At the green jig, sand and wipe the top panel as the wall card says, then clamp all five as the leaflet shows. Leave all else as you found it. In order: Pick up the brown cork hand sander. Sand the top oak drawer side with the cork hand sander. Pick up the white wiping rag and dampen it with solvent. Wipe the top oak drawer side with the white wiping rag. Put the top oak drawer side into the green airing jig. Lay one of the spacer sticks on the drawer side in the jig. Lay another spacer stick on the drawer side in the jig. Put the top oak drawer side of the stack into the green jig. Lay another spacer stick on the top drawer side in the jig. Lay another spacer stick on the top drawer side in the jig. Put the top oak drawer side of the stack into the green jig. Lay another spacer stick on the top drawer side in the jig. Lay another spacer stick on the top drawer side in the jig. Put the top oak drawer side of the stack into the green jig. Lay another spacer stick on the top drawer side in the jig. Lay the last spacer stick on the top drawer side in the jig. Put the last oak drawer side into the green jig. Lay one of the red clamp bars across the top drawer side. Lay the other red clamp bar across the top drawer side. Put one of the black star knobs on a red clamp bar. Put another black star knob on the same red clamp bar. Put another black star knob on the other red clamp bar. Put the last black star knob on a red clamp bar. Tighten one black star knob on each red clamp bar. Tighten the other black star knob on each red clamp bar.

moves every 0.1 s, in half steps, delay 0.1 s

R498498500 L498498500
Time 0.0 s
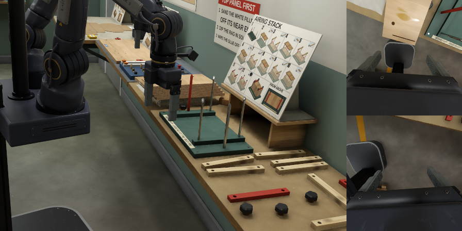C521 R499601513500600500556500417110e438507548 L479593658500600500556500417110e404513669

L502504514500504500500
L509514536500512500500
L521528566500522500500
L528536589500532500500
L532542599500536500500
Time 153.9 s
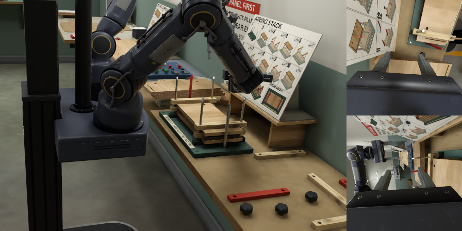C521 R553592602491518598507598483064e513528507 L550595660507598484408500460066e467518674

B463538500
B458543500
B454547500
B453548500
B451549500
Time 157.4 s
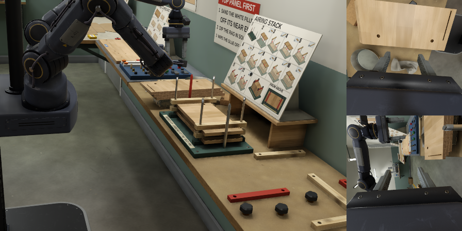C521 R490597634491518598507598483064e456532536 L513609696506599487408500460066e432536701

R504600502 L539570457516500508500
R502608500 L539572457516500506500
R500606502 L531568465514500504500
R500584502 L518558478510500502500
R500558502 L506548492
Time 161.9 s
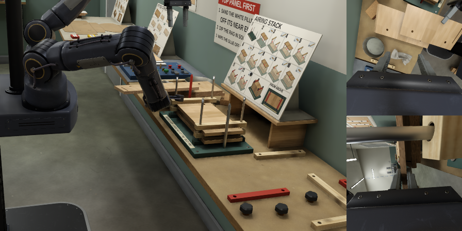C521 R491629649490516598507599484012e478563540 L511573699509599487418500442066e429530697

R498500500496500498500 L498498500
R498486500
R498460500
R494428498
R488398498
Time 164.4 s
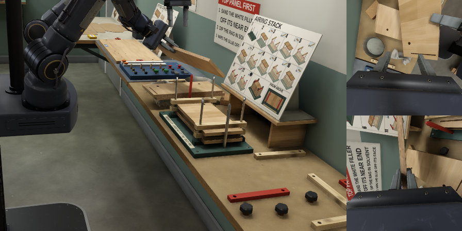C521 R513591667584549523459585467012e452518589 L511573699509599487418500442066e429530696

R532490499527522465500
R522492500523514472500
R512494498514508480500
R504496498
hold
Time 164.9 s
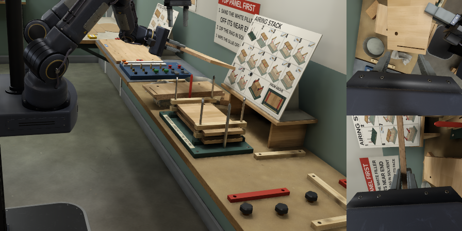C521 R518590667595527518476596486012e455522597 L511573699509599487418500442066e429530697

hold
hold
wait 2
R500498494
hold
hold
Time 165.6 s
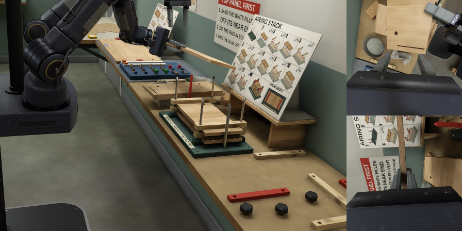C521 R519590666595527518475596486012e455522597 L511573699509599487418500442066e429530697

hold
B500499499
B499492495
B497479487
B495463478
B492451469
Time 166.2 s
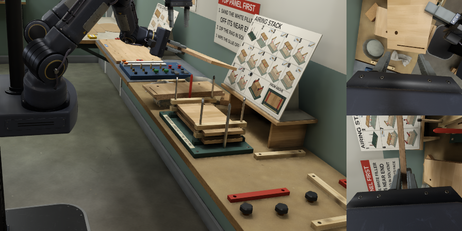C521 R521590658595527516475596486012e456522586 L514573692509599487417500444066e434530687

B491443464
B491442463
B492443465
B492451470
R496496502500500496500 B494463477
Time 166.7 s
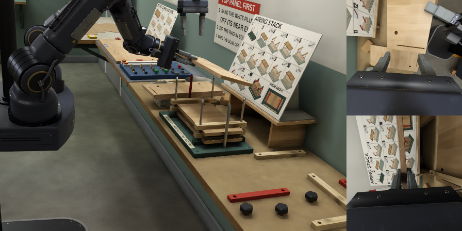C521 R529590614596527505473596490012e456522555 L526573648507599486411500454066e444530657

B497479486
hold
hold
R498496504
hold
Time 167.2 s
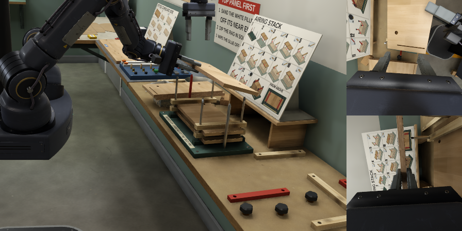C521 R530590598596526501474596491012e455523541 L529573632507599486409500458066e448530644

hold
hold
hold
R490502520498506496500
R481510538498512496500
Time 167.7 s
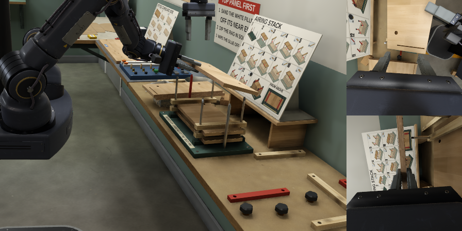C521 R530590597596526501474596491012e455522541 L529573631507599486409500458066e448530643

R477520548498514494500
R483526538498512494500
R490532518
R496532504
R498534498
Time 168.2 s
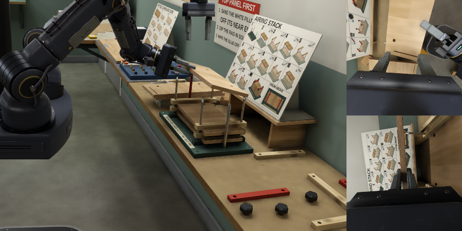C521 R527596606597524491475597492012e458529555 L529573632507599486409500458066e448530643

R500534498
R500536500
R500536500
R500540498
R498542498500500494500
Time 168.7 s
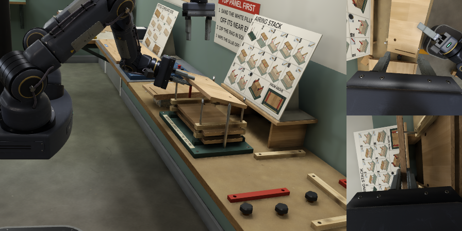C521 R527607606597524491475597492012e462536560 L529573632507599486409500458066e448530644

R498548498504500484500
R496554498506500476500
R494556498509500474500
R494548500508500478500
R494538498504500486500
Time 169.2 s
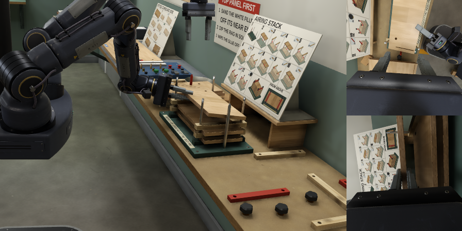C521 R527621606599510492490599497012e466551570 L529573632507599486409500458066e448530644

R498526496
R498510498
R498502498500500498500
hold
hold
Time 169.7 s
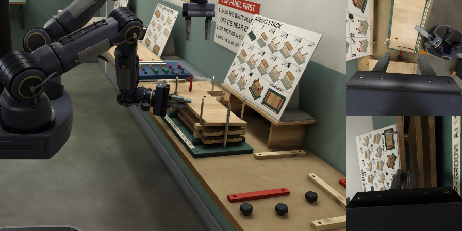C521 R526626606600505492494600498012e467555572 L529573632507599486409500458066e448530644

R498498498500500500523
hold
hold
hold
hold
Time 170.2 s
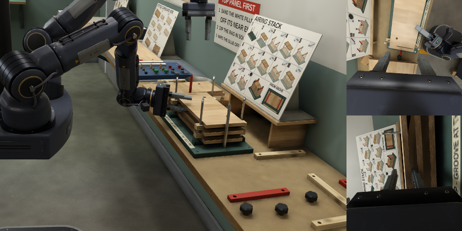C521 R526626606600505492494600498035e467555572 L529573632507599486409500458066e448530644

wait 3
R476498502 L478506514500490502500
R452496503 L455514533502476502500
R434492503500494500500 L431522557502462504500
R436484497500484500500 L419528568502456504500
R452454479500470500500 L408534578504450506500
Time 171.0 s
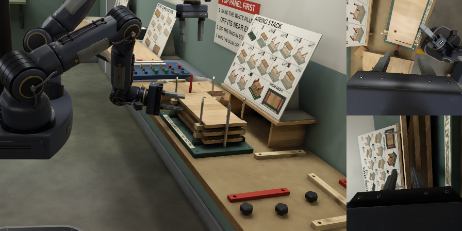C521 R516625607600506495494600498035e464552573 L519577640507599488419499441066e434520651

R473420461502458500500 L406532576504450506500
R491396448502450502500 L404532578504448506500
R505396452502450504500 L404532578504446506500
R534424481506460512500 L406532578502448508500
R564456509510472522500 L406534578502448508500
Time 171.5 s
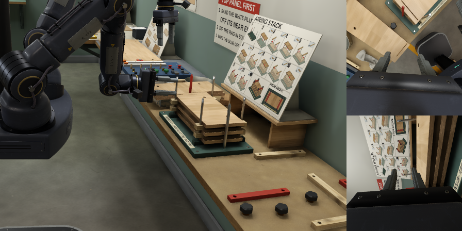C521 R512606598595507530494600497035e459529551 L497585659507600494451498413066e416513657

R589482532511482528500 L406534578504450506500
R603496542511486532500 L406534578504450506500
R609500536511488536500 L408532574504450506500
R612496520509490538515 L417530566504454506500
R612490494503492540500 L431522553502464506500
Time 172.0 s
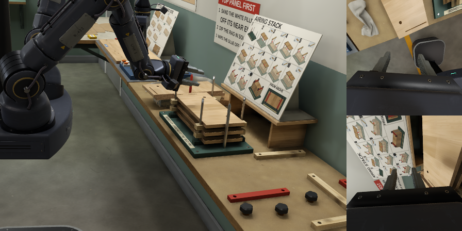C521 R535601605584526547469595503035e460525535 L473594679503600498495498400066e400509659

R605486470499492540500 L451514537502476504500
R593486440495494540500 L474506519502486502500
R580490420493494538500
R562494399489496538500
R546502385483496536500e516520476
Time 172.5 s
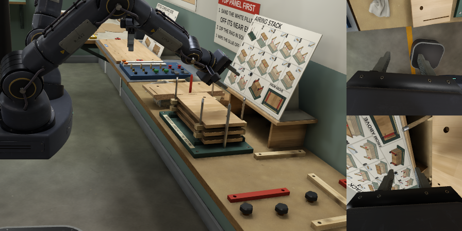C521 R561598596567554551438578499050e464529527 L462598688500600500516500401066e396509659

R524504380481498534500e514518478
R511508374479500536500e514518482
R495508376477502534500e512516486
R485510374475502532500e510514486
R475510375475502532500
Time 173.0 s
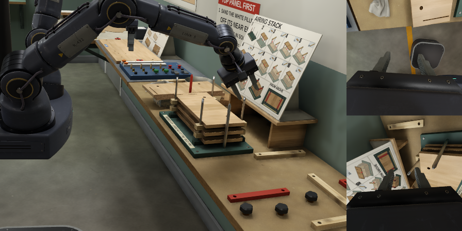C521 R568600564546579540417554487050e467533521 L462598688500600500516500401066e396509659

R468506379475502532500
R460506383475504534500
R454502387475506532500
R448498391473506531500
R446498399473506529500
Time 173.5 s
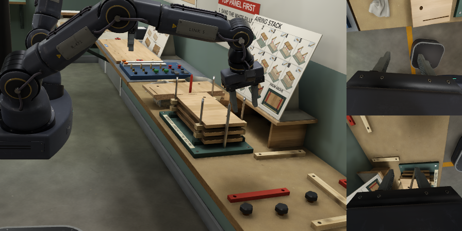C521 R558601530519597518404522482050e469536517 L462598688500600500516500401066e396509659

R450512413475506530500
R459530429479506526500
R487566470488502516500
R510592506494500506500
R520586524
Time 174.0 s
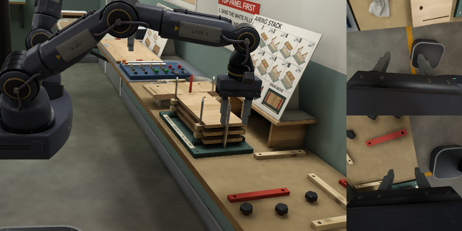C521 R550611514499600501401500484050e474543518 L462598688500600500516500401066e396509659

R514560520
R506530510
hold
hold
hold
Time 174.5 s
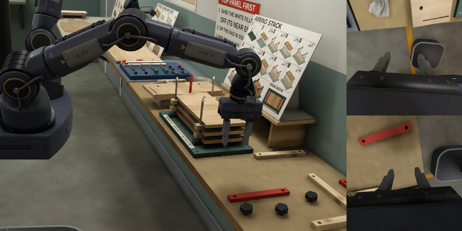C521 R553622517500600500401500484050e476548519 L462598688500600500516500401066e396509659

B502498501
B509492504
B518484509
B528475514
B535469517
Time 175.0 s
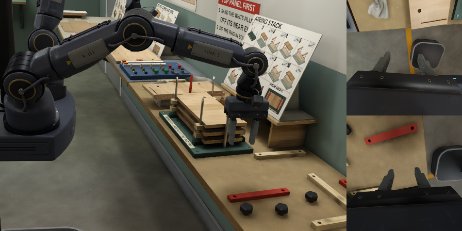C521 R562622516500600500402500482050e485548517 L467598685500600500518500402066e402509655

B542463521
B546460523
B551457525
B551456525
B549458524
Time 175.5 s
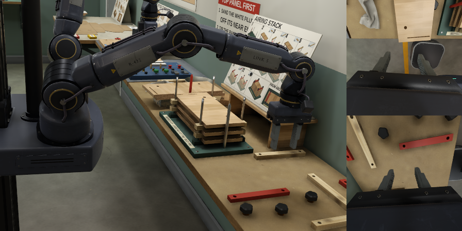C521 R591622515500600500403500474050e510548511 L484598676500600500525500403066e418509643

B544462522
B539466519
B532472516
B524479512
L498500500 B514488507
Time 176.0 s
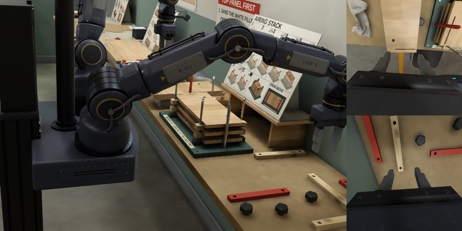C521 R618622516500600500405500468050e540547505 L500598669500600500532500405066e437509630

hold
hold
hold
hold
hold
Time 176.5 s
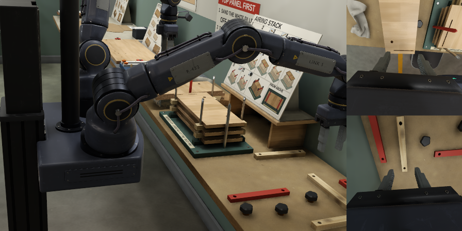C521 R620621516500600500406500467050e544547505 L501598669500600500533500406066e440509628

hold
hold
R498520500500500500494
R498546500
R498572500
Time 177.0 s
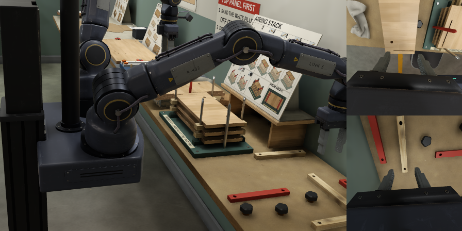C521 R621625516499600500406499467050e545548505 L501598669500600500533500406066e441509628

R496584500
R496582500500502498500
R498572502
R500552500
R498540500
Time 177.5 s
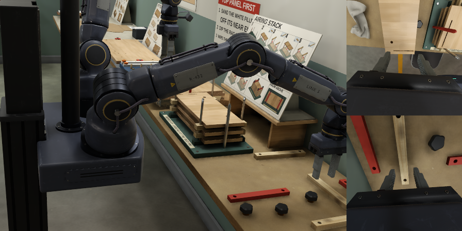C521 R621646517500600500405500468044e549557506 L501598669500600500533500406066e441509628

R496530498
R498520500500500500460
R498510500500500500460
R498504500500500500460
hold
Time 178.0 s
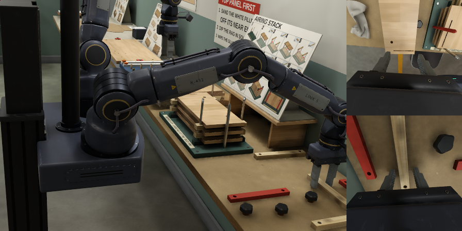C521 R620651517500600500405500468032e550560506 L501598669500600500533500406066e441509628

R498500498500500500468
hold
hold
R498474500
R494448502500496500500
R474424511500484498500
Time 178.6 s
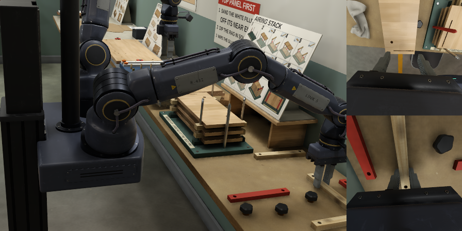C521 R620650517500600500405500468021e549559506 L501598669500600500533500406066e441509628

R450420523500468498500
R427422537500452498500
R411430544498442498500
R405438544498440498500
R401436546498436498500
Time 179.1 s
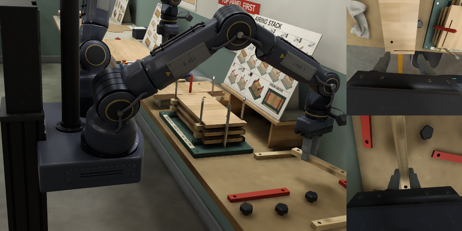C521 R607631524502600500420502440021e538537505 L501598669500600500533500406066e441509628

R401438546498436498500
R403438548498436498500
R403438548498438498500
R403436546498438498500
R403436546498436498500
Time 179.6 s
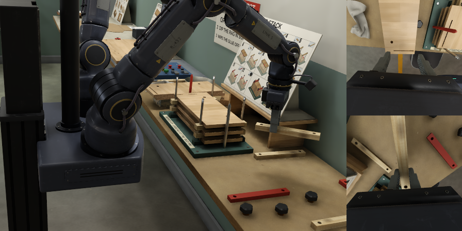C521 R579613537506600500471502404021e516516499 L501598669500600500533500406066e441509629

R405438546498438498500
R407442544498440498500
R415446540498446498500
R433458531498458498500
R454470521500470500500
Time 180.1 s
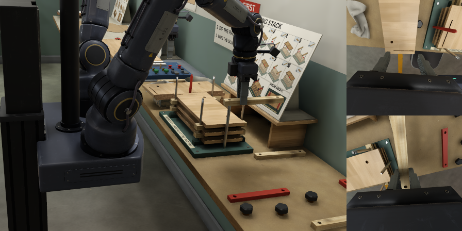C521 R558600548508600502520500402021e504510494 L501598669500600500533500406066e441509629

R476484512500484500500
hold
R498498500
hold
R496500502
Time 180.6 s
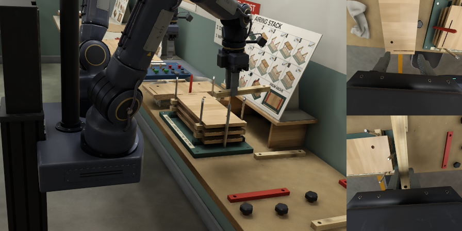C521 R552596551508600502533500406021e501509493 L501598669500600500533500406066e441509629

R488504522500500502500
R475508546500500506500
R463512569498500508500
R456516581498500510500
R461524571498500508500
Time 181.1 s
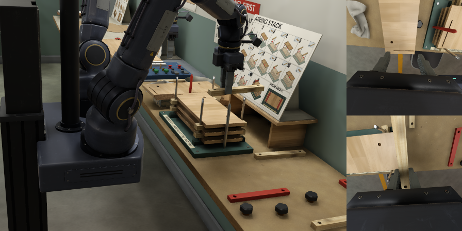C521 R546598562504600501533500406021e506510502 L501598669500600500533500406066e441509629

R473530547500500506500
R486530522
R494528506
R498524498
R500520496
